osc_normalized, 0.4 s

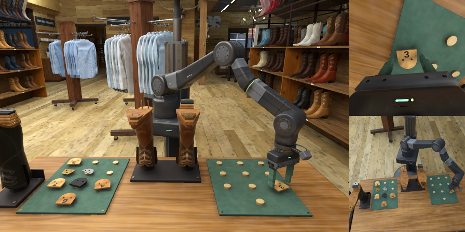R 442 576 741, 0 0 -100, 66 -75 0, 70. Base. Camera 1266 435 1209, -92 -29 -28, -30 95 -1

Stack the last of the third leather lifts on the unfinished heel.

[-0.003, 0.002, -0.053, 0.000, 0.000, 0.000, -0.27, 0.000, 0.000, 0.000]
